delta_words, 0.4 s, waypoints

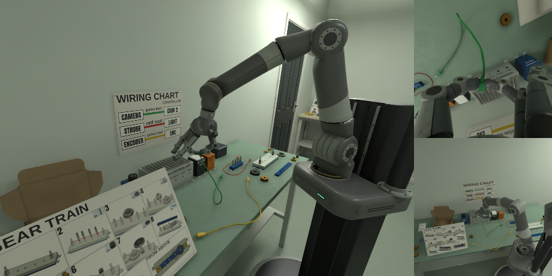R -30 333 787, -20 98 8, -90 -15 -40, 9, tips 0 -19 157, 30 106 172, 0 13 160, -30 99 175. Base. Camera 563, 1 31 95, 100 -3 0

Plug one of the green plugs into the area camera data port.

R left 83 down 64 near 53 tipaway 4 ccw 11 close 9t500511494i500502499m500482489r500500500 B500500500
